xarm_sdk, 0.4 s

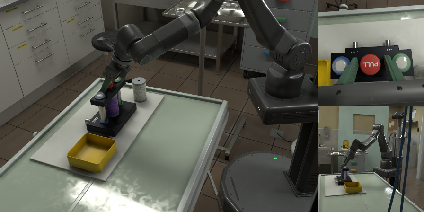R 778 116 166, 45 -20 -87, -41 -91 0, 51. Camera 633 1154 783, -3 -82 -57, -100 6 -4
arm.set_servo_cartesian([777.5, 115.9, 166.3, 179.9, -29.9, -24.0])
arm.set_gripper_position(394)

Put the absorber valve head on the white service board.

arm.set_servo_cartesian([777.2, 115.8, 166.5, 180.0, -29.9, -24.1])
arm.set_gripper_position(0)
